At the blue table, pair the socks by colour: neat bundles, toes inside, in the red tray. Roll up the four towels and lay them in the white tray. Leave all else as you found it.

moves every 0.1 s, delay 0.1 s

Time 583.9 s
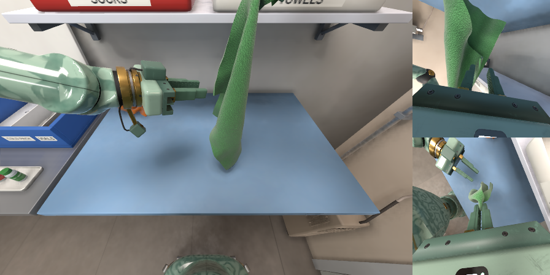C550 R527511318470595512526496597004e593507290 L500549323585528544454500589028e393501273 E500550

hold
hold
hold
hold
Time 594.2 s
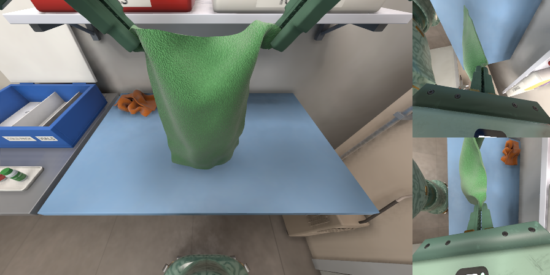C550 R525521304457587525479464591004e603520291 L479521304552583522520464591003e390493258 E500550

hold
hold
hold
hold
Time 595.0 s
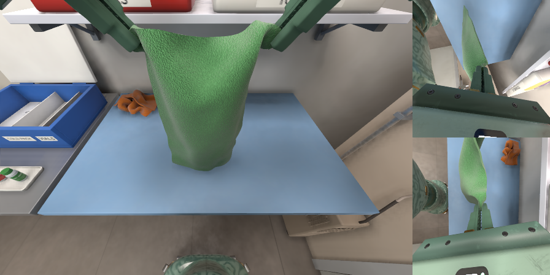C550 R525521304457587525479464591004e603520291 L479521304552583522520464591003e390493258 E500550

hold
hold
hold
hold
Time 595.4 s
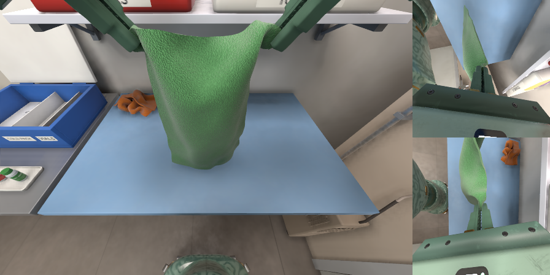C550 R525521304457587525479464591004e603520291 L479521304552583522520464591003e390493258 E500550

hold
hold
R500499499500500500509
R502499500 L498500499
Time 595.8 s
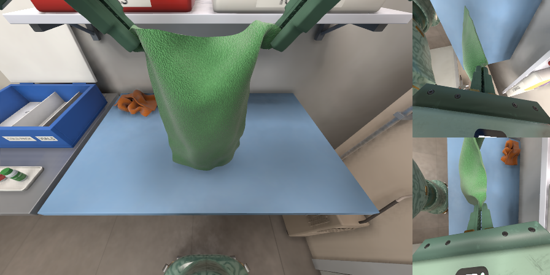C550 R525521304457587525479464591004e603520291 L479521304552583522520464591003e390493258 E500550

R504500500501500500507 L496500499e496506502
R506500499 L494500499e495508503
R506500499500500500490 L494499500e495508504
R505499499 L495499499e496507503
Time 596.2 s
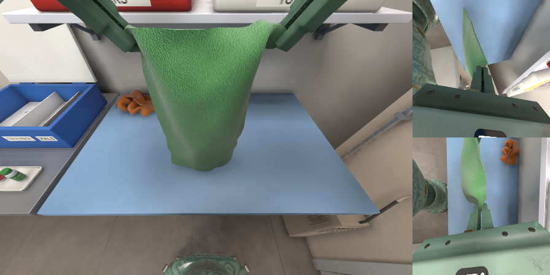C550 R527521304457587525479463591004e604520291 L477521304552583522520464591003e389495258 E500550

R505499499 L495499499e497506503
R505499500 L495500499e497506503
R505499500 L495499500e496506502
R504500499 L497500499
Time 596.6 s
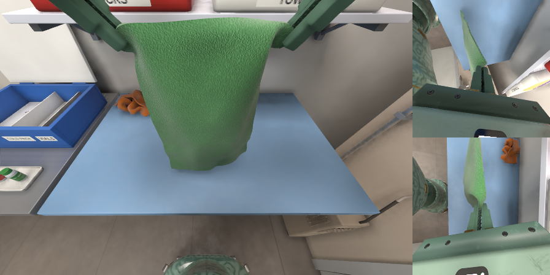C550 R529520304457587525479464591004e606521290 L475520304552583522520464591003e387497259 E500550

hold
hold
hold
hold
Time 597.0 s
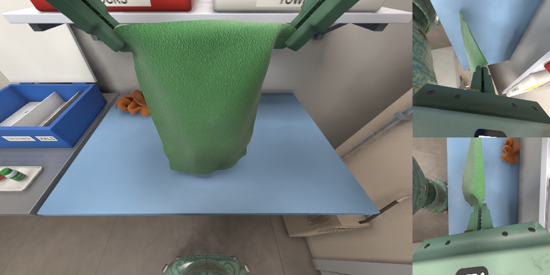C550 R530520304457587525479464591004e606521289 L475520304552583522520464591003e386498260 E500550

hold
hold
hold
hold
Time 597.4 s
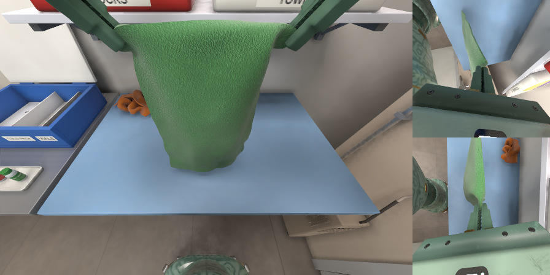C550 R530520304457587525479464591004e606521289 L475520304552583522520464591003e386498260 E500550

hold
hold
hold
hold
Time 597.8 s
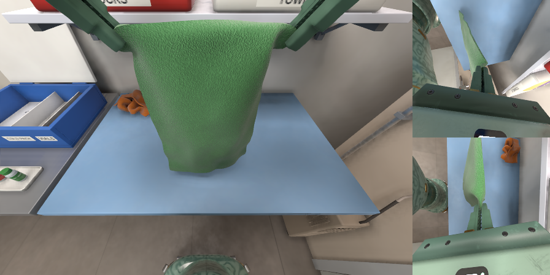C550 R530520304457587525479464591004e606521289 L475520304552583522520464591003e386498260 E500550

hold
hold
hold
hold
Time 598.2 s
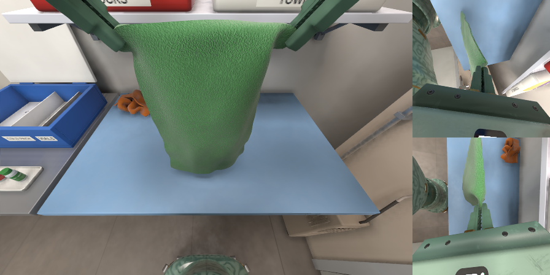C550 R530520304457587525479464591004e606521289 L475520304552583522520464591003e386498260 E500550

hold
hold
hold
hold
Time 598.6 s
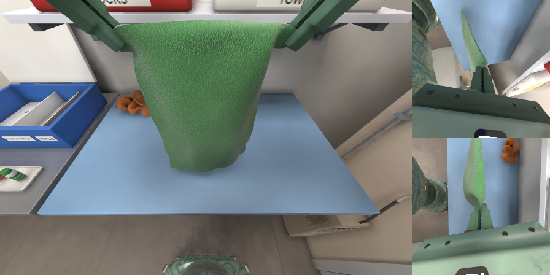C550 R530520304457587525479464591004e606521289 L475520304552583522520464591003e386498260 E500550

hold
hold
hold
hold
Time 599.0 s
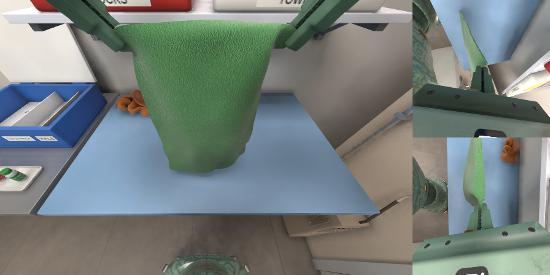C550 R530520304457587525479464591004e606521289 L475520304552583522520464591003e386498260 E500550

hold
hold
hold
hold
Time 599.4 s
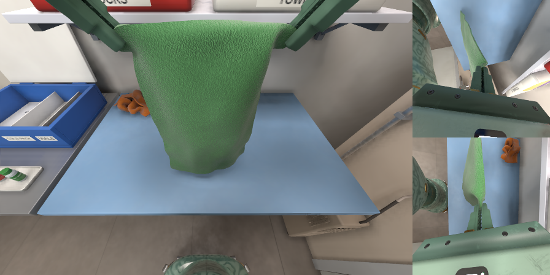C550 R530520304457587525479464591004e606521289 L475520304552583522520464591003e386498260 E500550

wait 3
R499504506501500501500 L500505506501500500500e499506507
R498510515502501501500 L500511514503499499500e498512512
R499517524503503501500 L500517524503497499500e498514513
R500522530504504502500 L500521530504496498500
